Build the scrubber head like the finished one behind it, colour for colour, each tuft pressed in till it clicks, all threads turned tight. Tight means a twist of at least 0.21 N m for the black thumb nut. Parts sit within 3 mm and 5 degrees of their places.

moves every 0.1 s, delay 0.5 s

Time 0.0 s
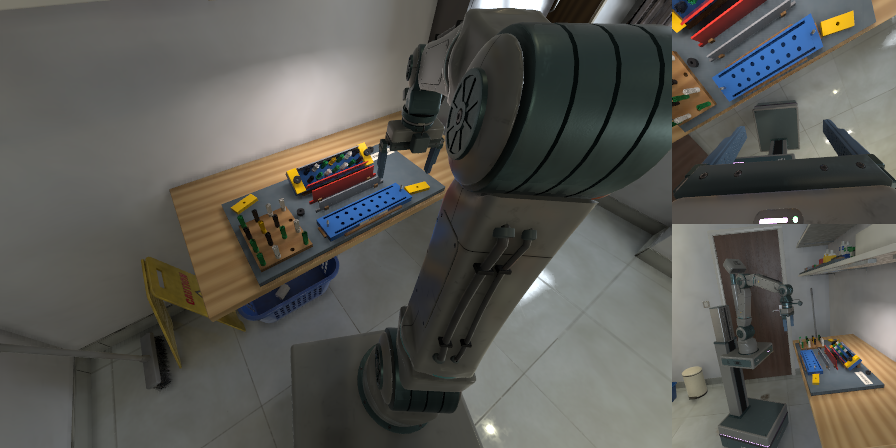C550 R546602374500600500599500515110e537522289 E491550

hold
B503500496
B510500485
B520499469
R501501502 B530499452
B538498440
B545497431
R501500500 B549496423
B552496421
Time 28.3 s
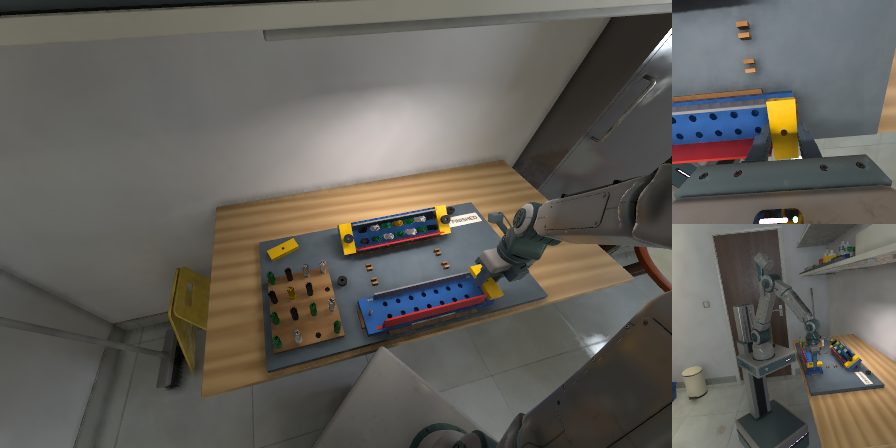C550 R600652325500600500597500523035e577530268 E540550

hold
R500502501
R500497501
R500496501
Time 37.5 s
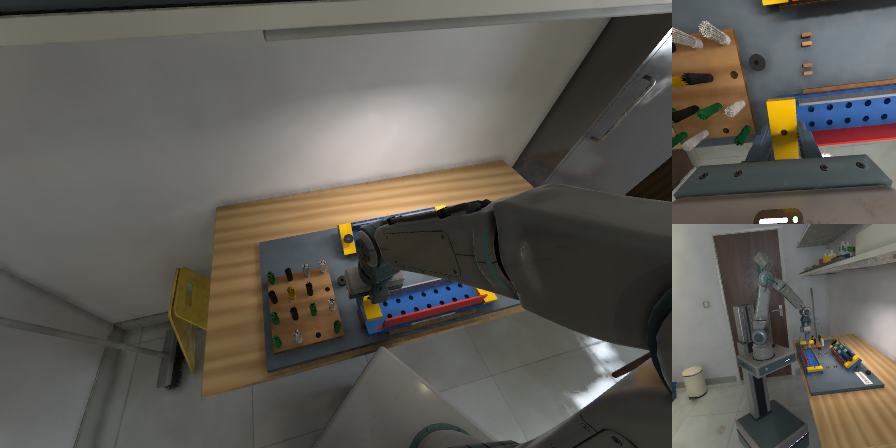C550 R524644308499600500597501523035e550522252 E540550

hold
R500501499
R500503498500499500500
R500507498
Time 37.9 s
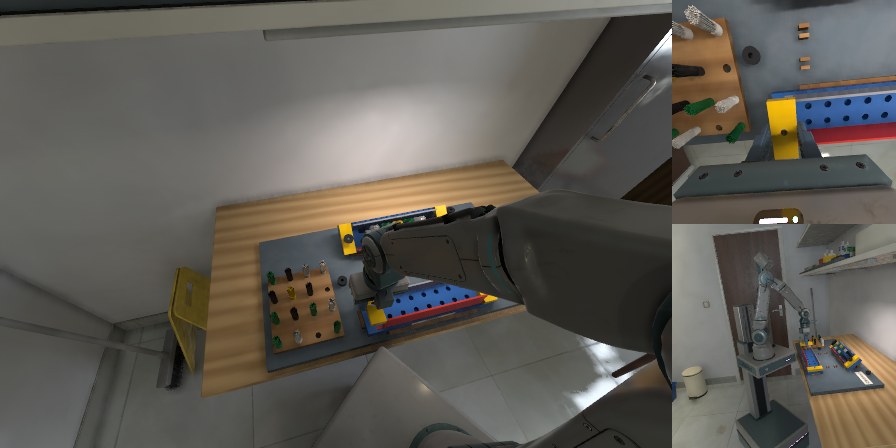C550 R525646307500600500597500523035e550522253 E540550

R500510499
R500513500
R500515500
R500514500
R500513500
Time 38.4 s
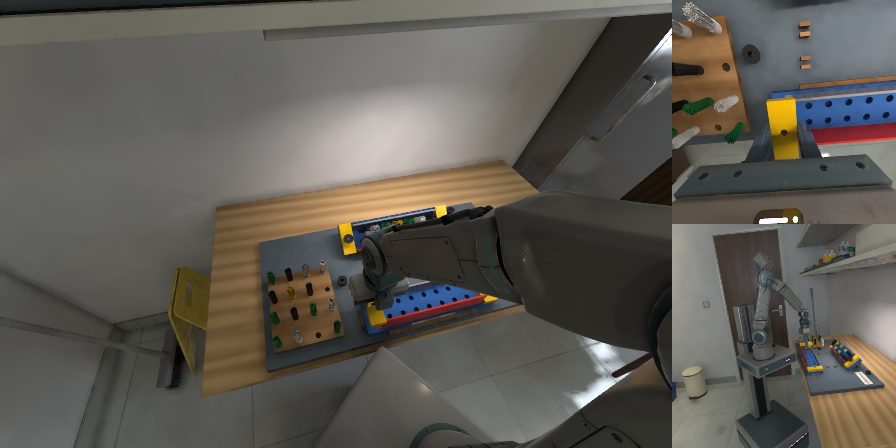C550 R525647307500600500597500524035e550523254 E540550

R500511500
R500511500
hold
hold
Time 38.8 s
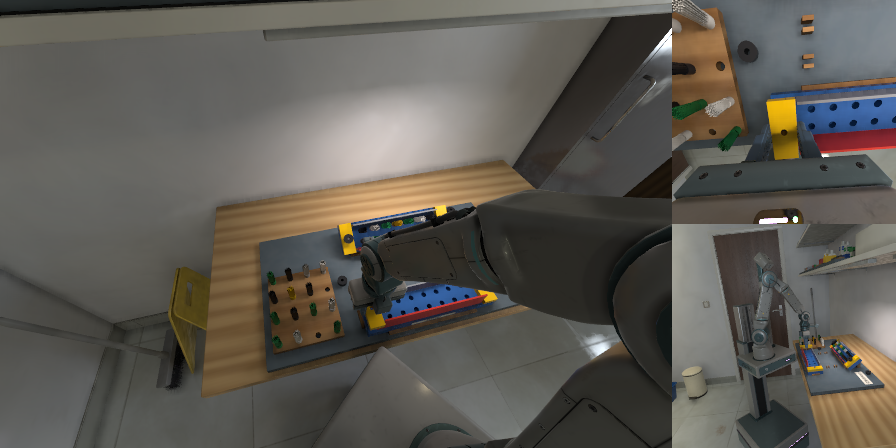C550 R525653307500600499597500523035e549524259 E540550

hold
R501503500
R500506500
R500505500
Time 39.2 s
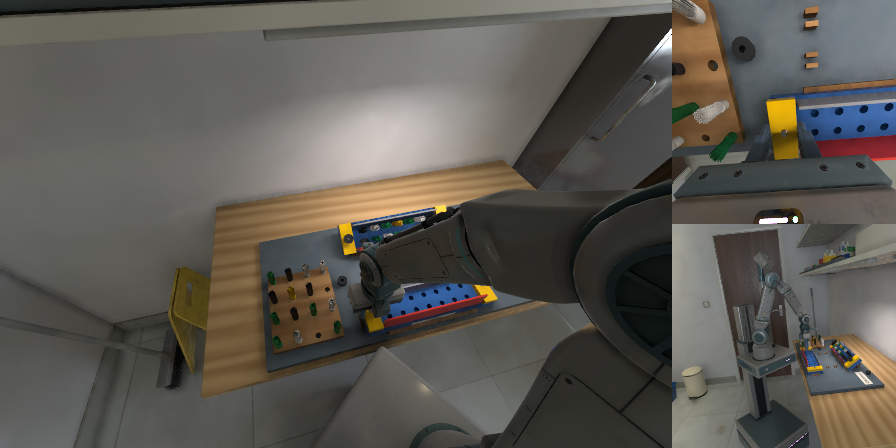C550 R525657307500600500597500524035e549525263 E540550

R500502500500500500510
R500501500500500500507
hold
hold
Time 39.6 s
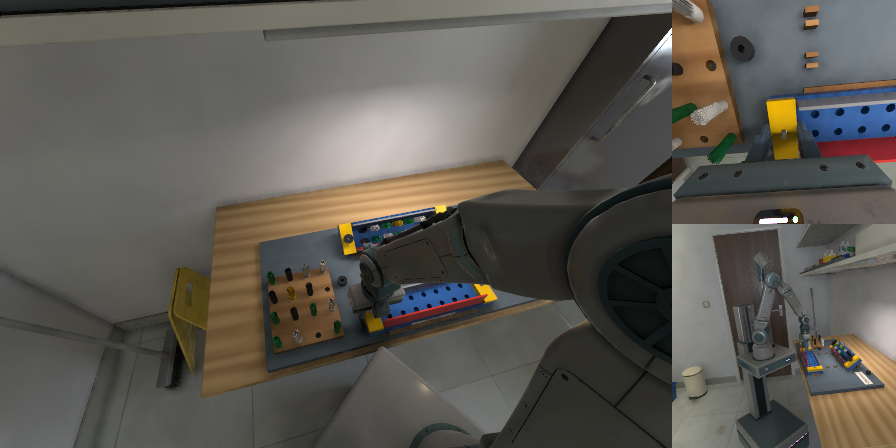C550 R525658307500600500597500523035e549526264 E540550

R500498500
R500490500
R499480500
R492471502
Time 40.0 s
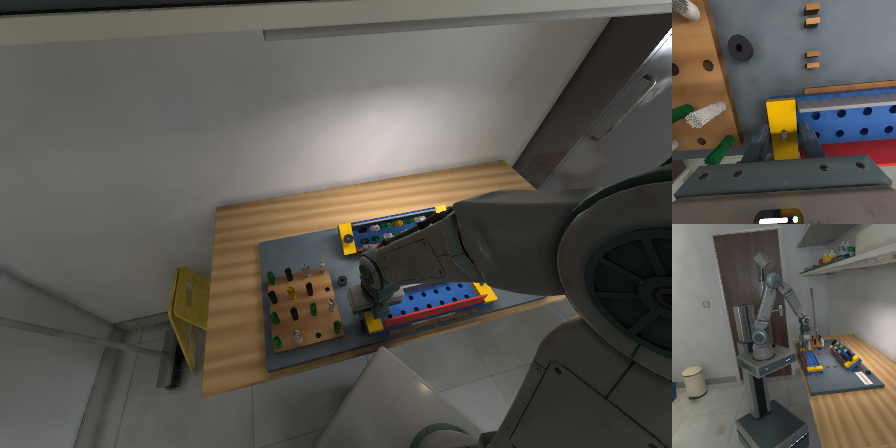C550 R525658307500600500597500523042e548526264 E540550

R481469507500500500483
R465475514
R452485519
R445495522
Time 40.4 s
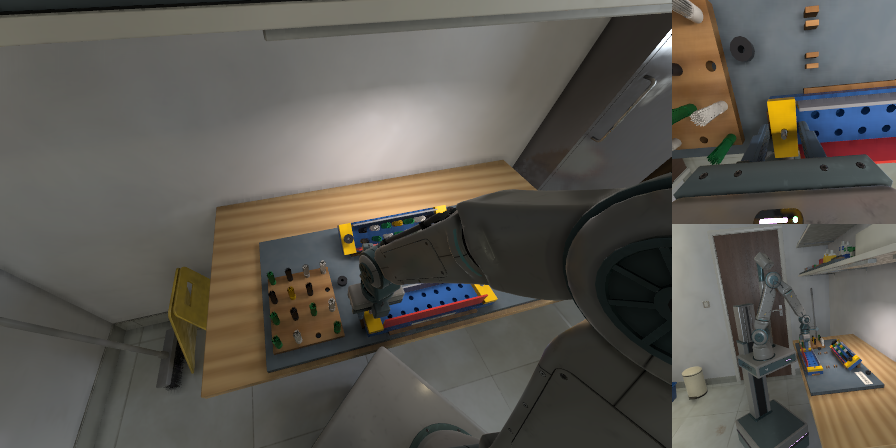C550 R524653307500600500597500523042e549525261 E540550

R444501523
R449503521
R455503518
R467501513
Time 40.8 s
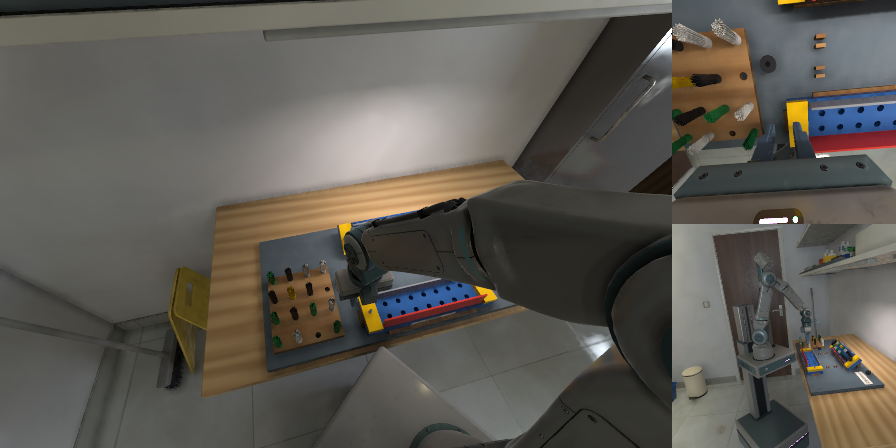C550 R509644313500600500597500523025e547524259 E540550

R479501508
R491500504
hold
hold
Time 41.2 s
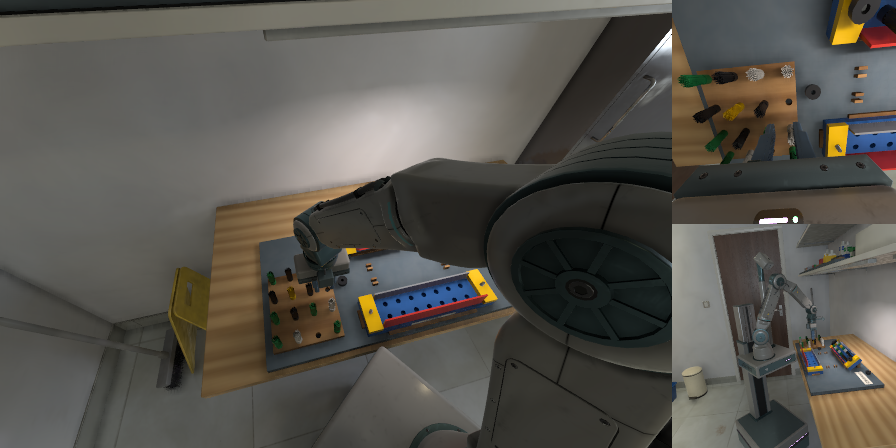C550 R490645321500600499597500523025e539530271 E540550

hold
hold
R500508499
R500516497
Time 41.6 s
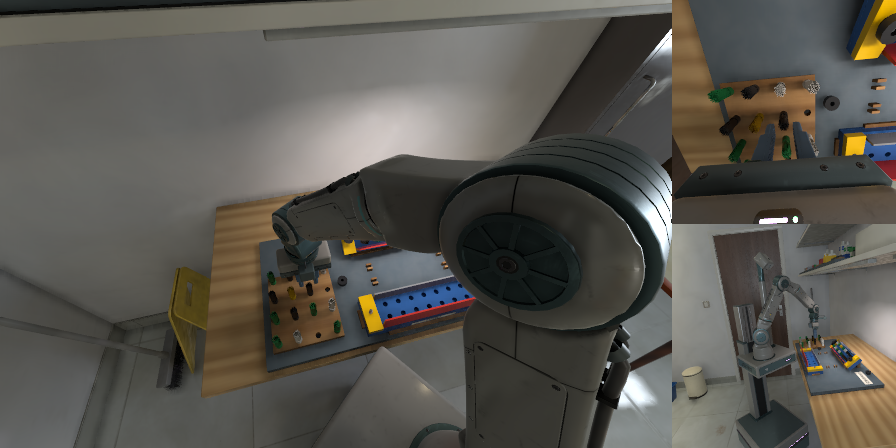C550 R486646322500600500597500523025e536532274 E540550

R500521498
R500518499
R500511500
R500505500
hold
